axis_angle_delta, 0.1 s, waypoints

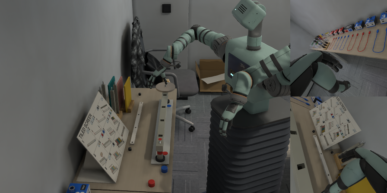R 363 -357 228, 0 0 -100, 100 8 0, 81, tips 13 -11 103, 18 89 104, 3 90 106. L 362 365 376, 1 0 -100, -82 -57 0, 35, tips 13 -16 104, 18 -63 105, 4 -63 105. Base. Camera 977 1286 1146, -27 -83 -49, -94 33 -4

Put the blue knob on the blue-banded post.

right position: -0.1 -0.1 0.0; rotation: 0.49 -0.84 -0.22 0.4; gripper: 8.0; thumb: 0.0 0.1 0.0; index: 0.0 -0.1 0.0; middle: 0.0 0.0 0.0
left position: 0.0 -0.1 0.0; rotation: -0.97 -0.22 -0.12 0.6; gripper: 3.4; thumb: 0.0 0.1 0.0; middle: 0.0 0.0 0.0
base: 2.5 5.4 -0.1
